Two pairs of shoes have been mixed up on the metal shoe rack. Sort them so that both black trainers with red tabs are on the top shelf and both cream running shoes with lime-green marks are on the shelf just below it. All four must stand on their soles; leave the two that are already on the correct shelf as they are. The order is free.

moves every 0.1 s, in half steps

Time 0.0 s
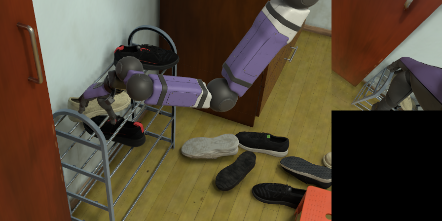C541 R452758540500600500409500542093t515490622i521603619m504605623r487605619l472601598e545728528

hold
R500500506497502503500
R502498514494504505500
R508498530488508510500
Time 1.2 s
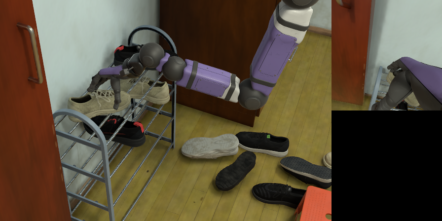C541 R455756561468591473424492564093t515490622i521603619m504605623r487605619l472601598e572738543

R526496570474518525500
R532496580474518525500
R538498591474516522500
R545498599476516521500
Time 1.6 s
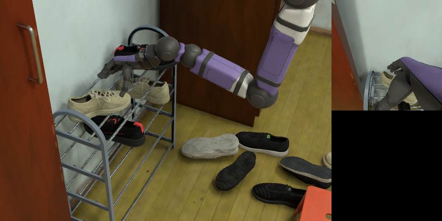C541 R461755576452580464432492573093t515490622i521603619m504605623r487605619l472602598e580739546

R549498600477514520500
R553498599480512517500
R552496600485512516500
R552496600486510515500
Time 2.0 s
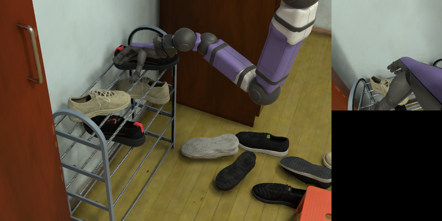C541 R472754599437566459442494581093t515490622i521603619m504605623r487605619l472602598e582739549

R555498598486510512500
R555498601488510510500
R553498599488508510500
R552498595488508510500
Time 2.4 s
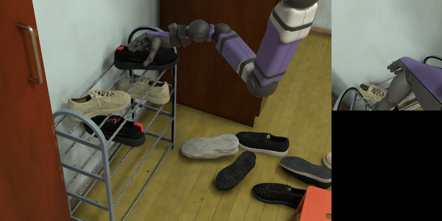C541 R483753618430557457447498585093t515490622i521603619m504605623r487605619l472602598e582738558

R547498586489508509500
R540498571491506508500
R527498550494504505500
R519498534495504504500
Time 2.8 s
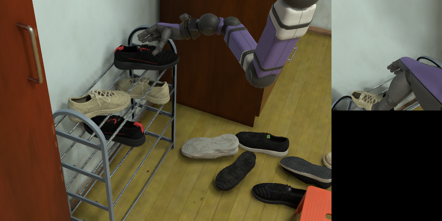C541 R490752632425551457450500587093t515490622i521603619m504605623r487605619l472602598e582736567

R509500516
hold
hold
hold
hold
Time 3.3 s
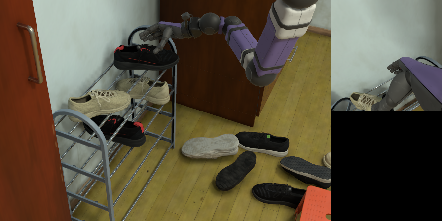C541 R491752633424550458451500587093t515490622i521603619m504605623r487605619l472602598e582735568

hold
R500502500
R500510500e500510500
R500522500e500522500
R500534500e500536500
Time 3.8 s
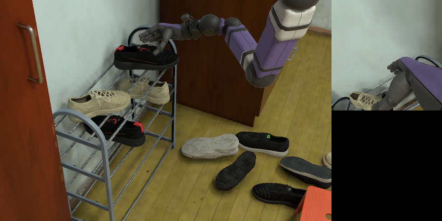C541 R491755633425550458451500587093t515490622i521603619m504605623r487605619l472602598e582737568

R500544500e500542500
R500556500e502546499
R500556500e502546499
R500548500e500546500
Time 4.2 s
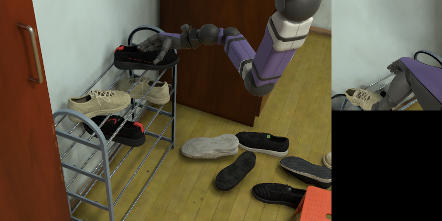C541 R491765633425550457451500587093t515490622i521603619m504605623r487605619l472602598e582746568

R501542502e500546500
R501542502e500546500
R500544500e500546500
R500548500e500546500
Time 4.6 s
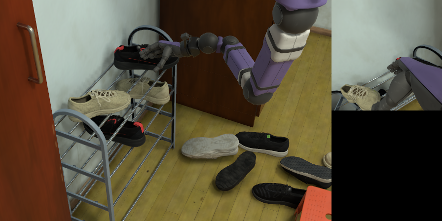C541 R491774633424550458451500587093t515490622i521603619m504605623r487605619l472602598e582756568

R500546500e500546500
R500546500e500546500
R500546500e500546500
R500544500e500546500
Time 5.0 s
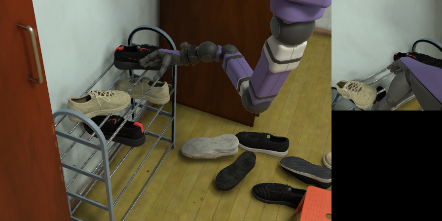C541 R491784633424550458451500587093t515490622i521603619m504605623r487605619l472602598e582765568

R500544500e500546500
R500542500e500546500
R500536500e500544503
R500522500e500534503
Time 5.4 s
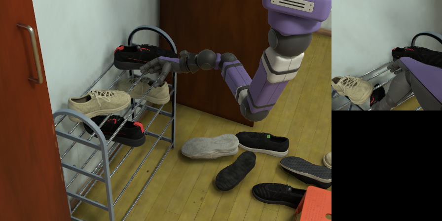C541 R491792633424550458451500587093t515490622i521603619m504605623r487605619l472602598e582774568

R500510500
hold
hold
hold
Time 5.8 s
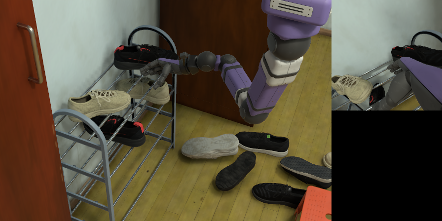C541 R491793633424550458451500587093t515490622i521603619m504605623r487605619l472602598e582776568

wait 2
Rt500496499i500505498m500502499
Rt499487496i500511494m500510495r500506497l500502499
Rt499479491i500522485m500519488r500511494l499506496
Rt502477485i500521483m500521485r500522485l498514489
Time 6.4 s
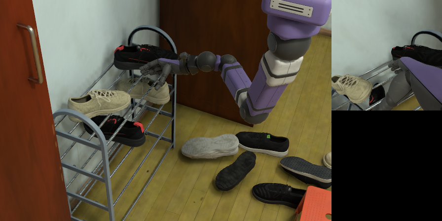C541 R491793633424550458451500587093t514479619i521615614m504614618r487610617l471603597e582776568

Rt501485488i500516485m500517485r500518486l497519481
Rt500491491r500517485l498515485
Rt499496495m500505495r500507493
Rt500498497r500504496l499504494
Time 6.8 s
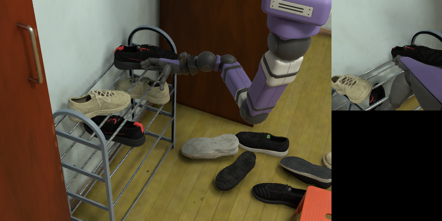C541 R491793633424550458451500587093t515463606i521631599m504631604r487632600l469622580e582776568

R497500500
R486502493t500500499
R472504482
R451508468
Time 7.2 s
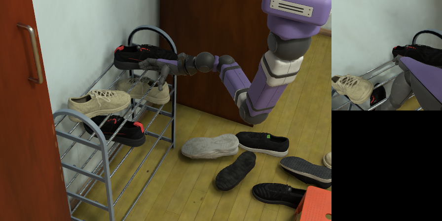C541 R488794632425550458451500587093t515463605i521631599m504632603r487632600l468624576e581777567

R437510457
R428512453
R430512455
R438514461
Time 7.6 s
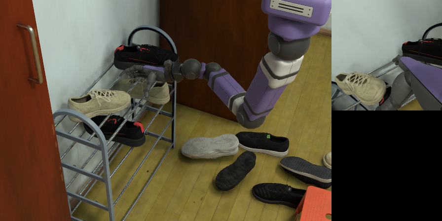C541 R475796623425550457451500587093t515463605i521631599m504632603r487632600l468624576e578777563

R447514469
R457516474
R459516477
R462518477
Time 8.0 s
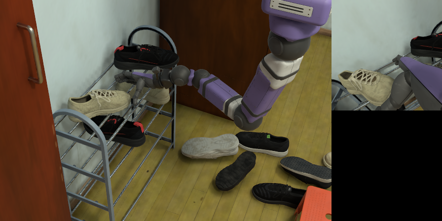C541 R465799617425550457451500587093t515463605i521631599m504632603r487632600l468624576e575777561

R462518480t500504502i500495504m500495504r500495504l501497505
R469516482t500509508i500487511m500487511r500488511l503491512
R477512488t500512510r500488510
R488506492t500512509i500488510m500488510r500488509l503490511
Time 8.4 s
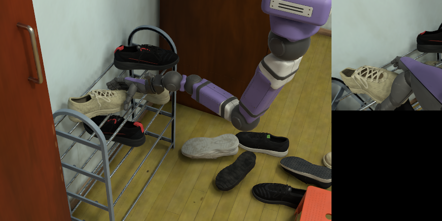C541 R458802614424550457451500587093t515470611i521621608m504622612r487623608l470617586e573777560

Rt500510506i500490508m500492506r500494504l501495505
Rt500509504i500495504r500495503l501495504
Rt500503501i500493504m500494503r500497503l500496504
Rt500498498i500491504m500494503r500497503l500495504
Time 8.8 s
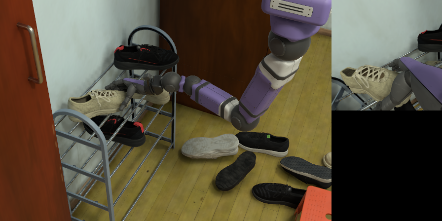C541 R458802613424550458451500587093t515482619i521612615m504614618r487616613l472610592e573777560

Rt500498498i500493504m500495503r500496503l500495504
Rt500501500i500495503m500496503r500493504l500496503
Rt500504502i500496502m500496503r500493504l500495503
Rt500504502i500495502m500495502r500494503l500494504
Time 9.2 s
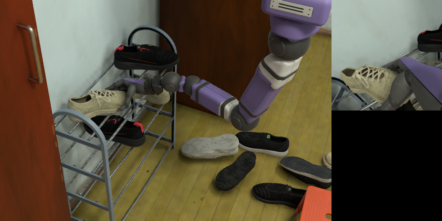C541 R458802613424550458451500587093t515482618i521604619m504608622r488609618l472604597e573777560

Rt500505503m500494501r500494502
Rt500505502i500496501m500494500r500494501
Rt500505503i500496501m500495500r500495500l500498501
Rt500505502m500495500r500495500l500497502
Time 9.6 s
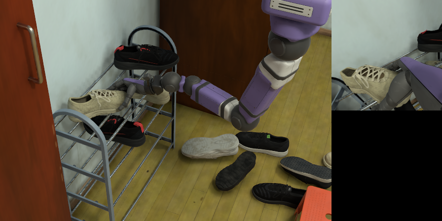C541 R458802613424550458451500587093t515488621i521598621m504601623r488602620l472599600e573777560

Rt500504501i500502499m500495500r500496500
Rt500505500i500503499m500495500r500495500l500501500
Rm500495500r500495500l500497501
Rt500506500i500502500m500495500r500495500l500497502
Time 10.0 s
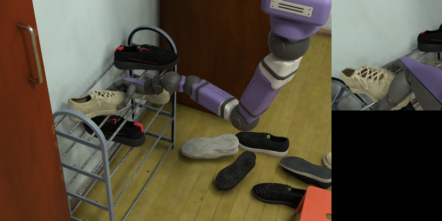C541 R458802613424550458451500587089t515493622i521600620m504595623r488597619l472598601e573777560

Rt500506500i500505498m500495500r500495500l500498501
Rt500506500m500495500r500495500l500504498
Rt500503500m500499500r500495500l500499501
Rt500513501i500494502m500497500r500498500l501497501
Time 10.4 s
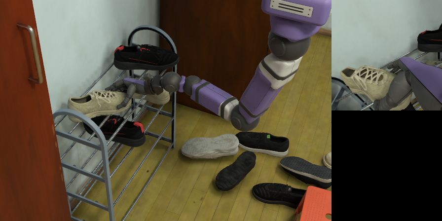C541 R458802613424550458451500587086t515498622i521605619m504592623r487593619l472597601e573777560

Rt501526500i500487504m500493500
Rt501536497i500482504m500489499
R500498503500502500500t501533497r500495501
R502486506498502504500t501533495i499488501m500481498r501490501l500497502
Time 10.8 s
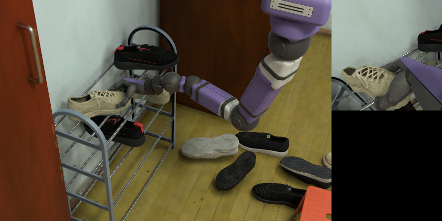C541 R458802613424550458451500587073t516505623i521593622m504593623r487595619l472593602e573777560

R505472506497500508500t501533494i499487502m500478498l500495502
R508464506495500510500i500486502m501478498l500494502
R505468503495500507500t500532494r501491501
R503480500i500489501m501481498r501491501
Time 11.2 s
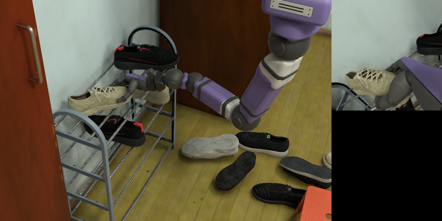C541 R459797614422545457451500587068t516506622i521589623m503589623r487591619l472587605e574777560

R500492500500500503500
R500498500500500503500t500534494i500492501m501483498
R500500500
R503498503
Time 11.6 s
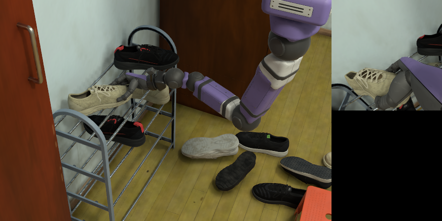C541 R459796614421544456451500587068t515506622i521588623m504589623r487591620l472587605e574777560

R515498511498500501500
R533496520498500504500
R562494529497500508500
R585492532497502508500
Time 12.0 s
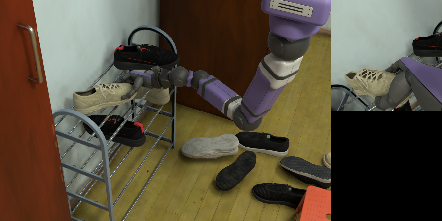C541 R465795617420542456452500587067t515506623i521588623m504589623r487591620l472587605e576778560

R605492521497506505500
R611492500497510503500
R614492479498514501500
R613492469500516500500
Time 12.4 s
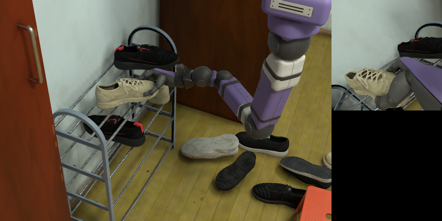C541 R487793619417540461458500591067t515506623i521588623m504589623r487591620l472587605e586780551

R610492466500516497500
R610492466500516497500
R610492466500516497500
R610494466502516499500
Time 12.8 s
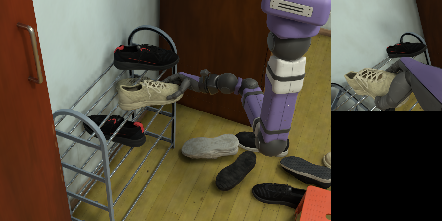C541 R510792613414542472469500595067t515506623i521588623m504589623r487591620l472587605e591780532

R607504469500520497500
R604520474500524497500
R586552484500528497500
R566580497502530499500
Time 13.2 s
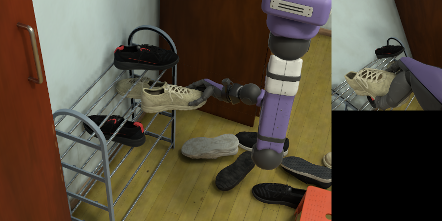C541 R531796608411544487485500599067t515506623i521588623m504589623r487591620l472587605e584777516

R539600509499532498500
R520608517499532498500
R500604521499530498500
R487594527500526500500t499533494r501493500
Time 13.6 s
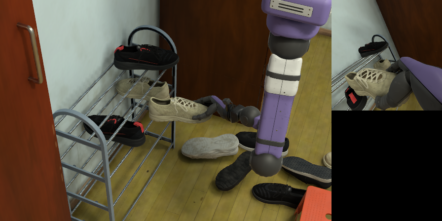C541 R536816611411544506507500600067t515506623i521588623m504589623r487591620l472587605e584774507

R475580532501522502500
R466562537501518502500
R456548538500514503500
R444538542501512504500
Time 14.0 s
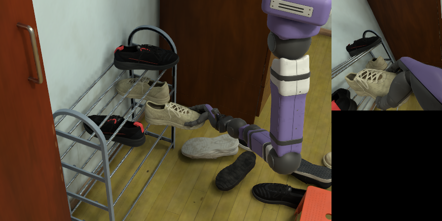C541 R530830619411543517519501598067t513506622i521588623m504589623r488591619l472587605e598776513

R426534552504510507500t502533494i499493501r500491501
R409526560503510510500
R400518562503508510500
R398514559502506509500
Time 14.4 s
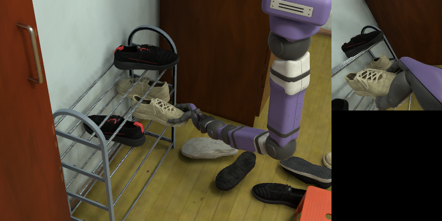C541 R513835630410537524525500597067t514506622i521588623m504589623r487591620l472587605e597780532

R402516558502504509500r501493500
R404516554501504507500
R407512548501504504500
R413510537
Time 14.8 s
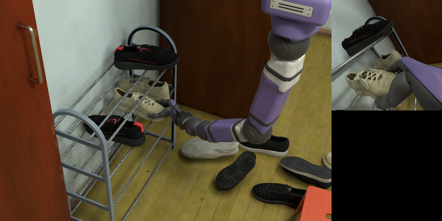C541 R493838641409532527528500596067t514506622i521588623m503589623r487591619l472587605e580780550

R423512529r501492501
R437512522499500496500
R456512516496500493500
R474514509497500490500
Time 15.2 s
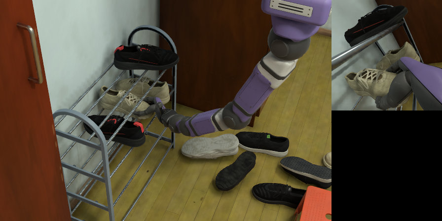C541 R479841646410535527528500596067t514506622i521588623m503589623r487591620l472587605e565775561

R490514503495500488500
R496512501498500489500
R498510501497500490500
R500512500497500490500
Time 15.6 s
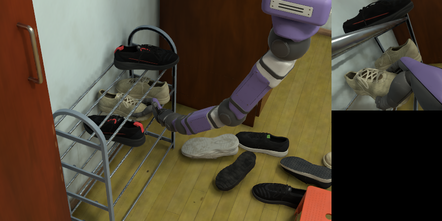C541 R478844646413543526528500596067t514506622i521588623m504589623r487591620l472587605e562774562

R501510502498500491500t503533494r501493500
R500508500499500493500
R500504500499500496500
hold
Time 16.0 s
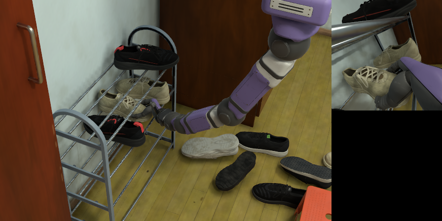C541 R478845647415547525528500596068t515506623i521588623m504589623r487591620l472587605e562774562

R501502502
hold
Rt500534494r500493500
Rt499519498i500496500m500491499r500496500
Rt500502500i500499500m500499500r500499500
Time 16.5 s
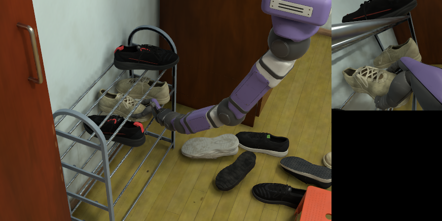C541 R478845647415547525528500596068t516506623i521588623m504589623r487591620l472587605e562774562

Rt500499500i500501500m500501500r500501500l500501500
Rt500498500i500503500m500503500r500503500l500503499
Rt500498500i500504499m500504500r500503500l500504499
Rt500494500i500507499m500507500r500505500l500507497
